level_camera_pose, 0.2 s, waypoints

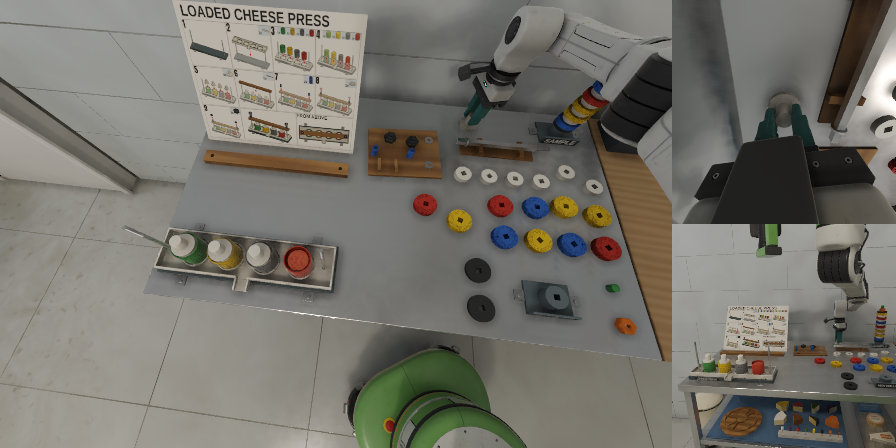R 391 548 544, 0 100 0, 14 0 -99, 24. Base. Head -24 69. Camera 584, 0 93 36, 100 0 0
R598637386500600500514500401024 B500500500 E500500

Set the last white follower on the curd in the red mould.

R598637386500600500514500401015
